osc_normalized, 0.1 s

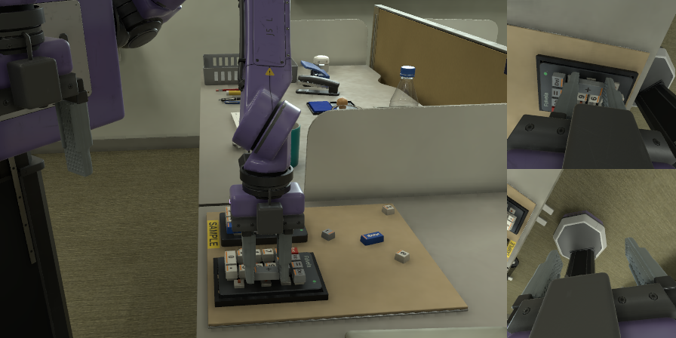R 387 -174 270, 0 0 -100, 0 -100 0, 94. L 471 91 50, 5 -6 -100, -77 -64 0, 36. Base. Camera 794 -404 466, -52 75 -40, 82 57 -1

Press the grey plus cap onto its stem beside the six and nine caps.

[0.000, 0.000, 0.000, 0.000, 0.000, 0.000, -1.00, 0.000, 0.000, -0.003, 0.000, 0.000, 0.000, 0.28, 0.000, 0.000, 0.000]
